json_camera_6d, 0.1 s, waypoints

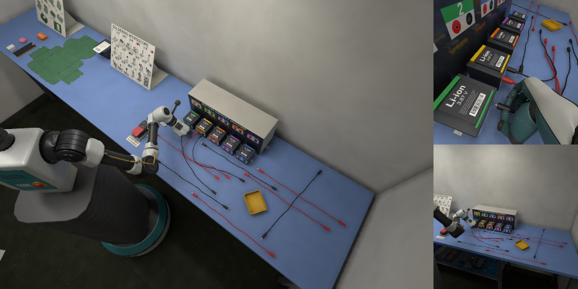R -180 -91 1409, 13 11 99, 77 62 -17, 1, tips 18 35 106, 18 57 108, 6 45 62, -10 43 55, -22 42 51. Base. Camera 1207, -3 -49 -87
{"arm": {"position": [-0.180, -0.091, 1.409], "rotation": [0.626, -0.780, 0.007, 0.769, 0.616, -0.171], "gripper": 0.001, "thumb": [0.018, 0.035, 0.106], "index": [0.018, 0.057, 0.108], "middle": [0.006, 0.045, 0.062], "ring": [-0.010, 0.043, 0.055], "little": [-0.022, 0.042, 0.051]}, "base": [0.000, 0.000, 0.000]}

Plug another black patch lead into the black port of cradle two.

{"arm": {"position": [-0.180, -0.093, 1.408], "rotation": [0.626, -0.780, 0.001, 0.769, 0.617, -0.165], "gripper": 0.000, "thumb": [0.019, 0.044, 0.102], "index": [0.021, 0.047, 0.102], "middle": [0.006, 0.045, 0.063], "ring": [-0.010, 0.044, 0.056], "little": [-0.021, 0.041, 0.052]}, "base": [0.000, 0.000, 0.000]}
